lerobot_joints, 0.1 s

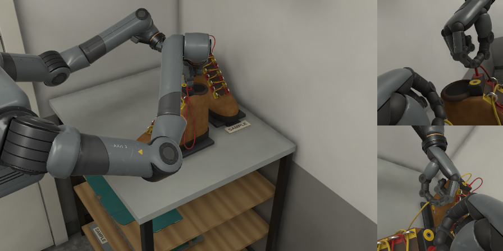R joints 56 24 -31 87 56 -77 1, 664 11 243, 1 9 -100, 64 76 7, 0, tips 16 39 108, 24 49 109, 6 45 64, -14 43 56. L joints 54 24 -5 58 83 -81 -36, 706 114 207, -13 -51 -85, -56 75 -36, 0, tips 17 -39 107, 24 -49 109, 6 -45 63, -14 -43 56. Torso joints 663. Base. Camera -100 -944 951, 51 64 -58, 78 -62 0
{"right_j1.pos": 56.0, "right_j2.pos": 23.6, "right_j3.pos": -31.1, "right_j4.pos": 87.0, "right_j5.pos": 55.9, "right_j6.pos": -76.7, "right_j7.pos": 1.0, "right_grip.pos": 0, "right_thumb_x.pos": 16.2, "right_thumb_y.pos": 39.0, "right_thumb_z.pos": 108.4, "right_index_x.pos": 24.1, "right_index_y.pos": 49.4, "right_index_z.pos": 109.1, "right_middle_x.pos": 5.6, "right_middle_y.pos": 44.8, "right_middle_z.pos": 63.7, "right_ring_x.pos": -13.5, "right_ring_y.pos": 42.5, "right_ring_z.pos": 56.4, "left_j1.pos": 53.7, "left_j2.pos": 24.1, "left_j3.pos": -5.2, "left_j4.pos": 58.0, "left_j5.pos": 83.4, "left_j6.pos": -80.9, "left_j7.pos": -36.2, "left_grip.pos": 0, "left_thumb_x.pos": 17.0, "left_thumb_y.pos": -39.1, "left_thumb_z.pos": 107.2, "left_index_x.pos": 24.1, "left_index_y.pos": -49.2, "left_index_z.pos": 108.7, "left_middle_x.pos": 5.6, "left_middle_y.pos": -44.8, "left_middle_z.pos": 63.4, "left_ring_x.pos": -13.6, "left_ring_y.pos": -42.7, "left_ring_z.pos": 56.2, "t1.pos": 663.0, "forward.pos": 0.0, "left.pos": 0.0, "turn_left.pos": 0.0}

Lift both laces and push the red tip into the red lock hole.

{"right_j1.pos": 56.0, "right_j2.pos": 23.7, "right_j3.pos": -31.0, "right_j4.pos": 87.1, "right_j5.pos": 55.9, "right_j6.pos": -76.8, "right_j7.pos": 1.0, "right_grip.pos": 0, "right_thumb_x.pos": 17.7, "right_thumb_y.pos": 38.0, "right_thumb_z.pos": 105.9, "right_index_x.pos": 24.6, "right_index_y.pos": 54.4, "right_index_z.pos": 107.1, "right_middle_x.pos": 5.6, "right_middle_y.pos": 44.2, "right_middle_z.pos": 71.8, "right_ring_x.pos": -13.5, "right_ring_y.pos": 41.9, "right_ring_z.pos": 62.6, "left_j1.pos": 53.7, "left_j2.pos": 24.1, "left_j3.pos": -5.2, "left_j4.pos": 58.1, "left_j5.pos": 83.4, "left_j6.pos": -80.9, "left_j7.pos": -36.1, "left_grip.pos": 0, "left_thumb_x.pos": 21.1, "left_thumb_y.pos": -57.5, "left_thumb_z.pos": 95.4, "left_index_x.pos": 23.2, "left_index_y.pos": -31.7, "left_index_z.pos": 94.1, "left_middle_x.pos": 5.6, "left_middle_y.pos": -44.8, "left_middle_z.pos": 63.3, "left_ring_x.pos": -13.4, "left_ring_y.pos": -42.4, "left_ring_z.pos": 56.5, "t1.pos": 663.0, "forward.pos": 0.0, "left.pos": 0.0, "turn_left.pos": 0.0}
